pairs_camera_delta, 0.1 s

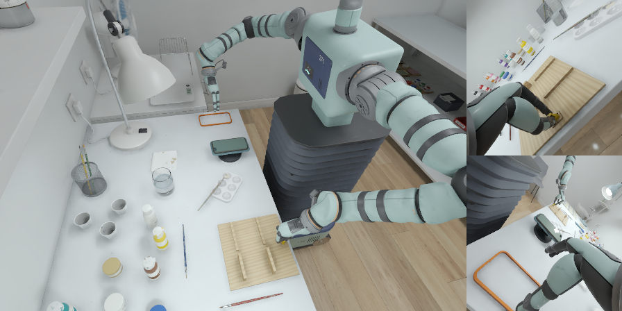R -82 -236 1112, -3 70 71, 22 70 -68, 81, tips 13 -14 102, 18 91 104, 3 93 104. L 153 255 763, -4 68 73, 98 -13 17, 0, tips 13 -30 104, 14 -43 105, 5 -37 59. Base. Camera 756, 4 -68 -73

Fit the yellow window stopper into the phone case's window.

R: position x=+0 y=+0 z=+0 thumb thumb_x=+0 thumb_y=+0 thumb_z=+0 index index_x=+0 index_y=+1 index_z=-1 middle middle_x=+0 middle_y=+0 middle_z=+0 | L: position x=+0 y=+0 z=+0 thumb thumb_x=+0 thumb_y=-5 thumb_z=-1 index index_x=+1 index_y=+6 index_z=-2 middle middle_x=+0 middle_y=+0 middle_z=-1
